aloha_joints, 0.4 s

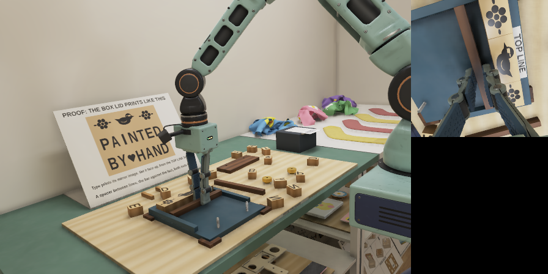R joints -5 34 24 109 -21 41 -49, 461 185 47, 0 -1 -100, 100 0 0, 13. Torso joints 294. Base. Camera -134 728 379, 70 -68 -22, -71 -70 -8
[-0.085, 0.598, 0.410, 1.894, -0.360, 0.723, -0.864, 0.09, 0.294, 0.000, 0.000, 0.000]

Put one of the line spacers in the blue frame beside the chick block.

[-0.074, 0.601, 0.415, 1.899, -0.355, 0.709, -0.874, 0.05, 0.294, 0.000, 0.000, 0.000]
